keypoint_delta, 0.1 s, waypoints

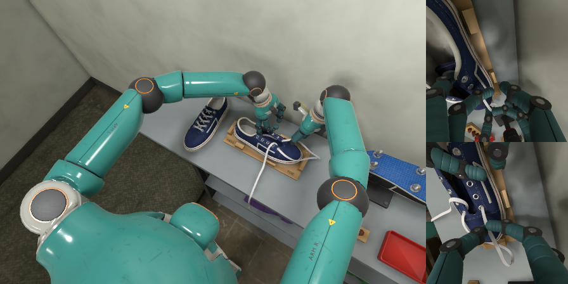R 208 826 386, -25 97 -4, 71 22 67, 14, tips 0 -17 146, 12 -8 134, -12 37 146. L 142 811 450, 38 92 -4, 72 -27 63, 37, tips 0 12 145, 12 -71 148, -12 -12 146. Base. Camera 1693, -9 90 42, 99 10 0

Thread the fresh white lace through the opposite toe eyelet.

R497502501504501502498499497t500501500i500499500m500501500 L493500503504499505499501498t500500501i500500500m500500500 B500500500
